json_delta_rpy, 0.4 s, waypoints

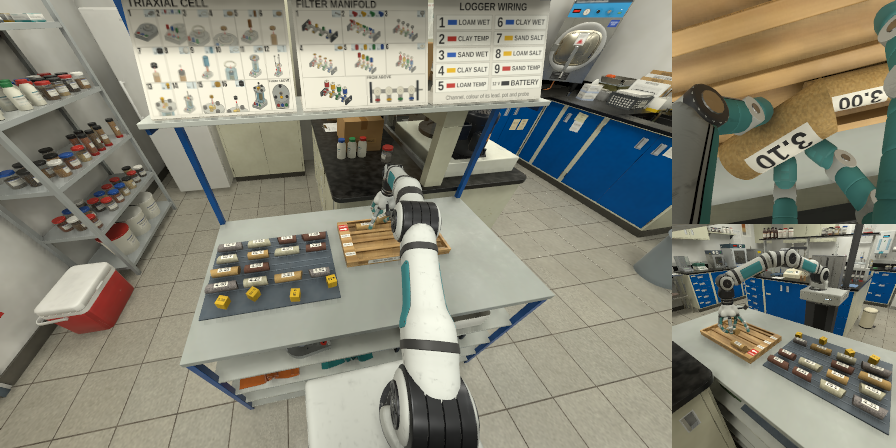R 789 -199 958, 10 0 -99, 94 34 9, 33, tips 0 -26 146, 89 -29 145, 13 19 146, -13 20 145, -89 -29 145. Base. Camera 26 170 1664, 72 -14 -68, -18 -98 0

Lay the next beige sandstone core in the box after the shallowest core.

{"arm": {"position": {"x": 18.2, "y": -42.9, "z": -7.7}, "rotation": {"roll": 2.5, "pitch": -1.7, "yaw": -20.6}, "grip": 0.12, "thumb": {"thumb_x": 0.0, "thumb_y": 24.6, "thumb_z": -13.7}, "index": {"index_x": 0.5, "index_y": -0.1, "index_z": -0.2}, "middle": {"middle_x": -3.7, "middle_y": -20.9, "middle_z": -10.0}, "ring": {"ring_x": 3.5, "ring_y": -18.9, "ring_z": -9.0}, "little": {"little_x": -0.3, "little_y": 0.1, "little_z": 0.1}}, "base": {"forward": 0.0, "left": 0.1, "turn_left": 0.0}}
